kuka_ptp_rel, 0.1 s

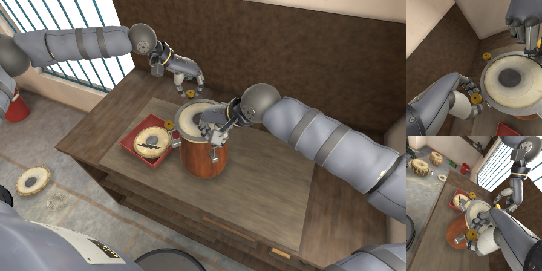R joints 96 46 -95 114 95 -50 -3, 469 -66 296, -1 0 -100, 34 94 0, 26, tips 15 26 125, 23 67 125, 7 67 125, -10 41 63, -22 40 58. L joints 97 36 -99 88 93 -49 4, 610 82 295, 0 0 -100, -65 76 0, 26, tips 15 -26 125, 24 -67 125, 7 -67 125, -10 -41 61, -21 -40 54. Torso joints 744. Base. Camera 143 -209 789, 53 29 -80, 43 -90 -4

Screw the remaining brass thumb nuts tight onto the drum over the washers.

R: PTP_REL {A1 -0.88, A2 -1.60, A3 0.99, A4 -3.71, A5 6.29, A6 -3.56, A7 -11.89}
R: GRIP(26.3)
R: SET_little({little_x 0.6, little_y -0.5, little_z 1.0})
L: PTP_REL {A1 0.12, A2 -0.50, A3 0.10, A4 2.19, A5 -7.55, A6 -3.16, A7 13.40}
L: GRIP(26.1)
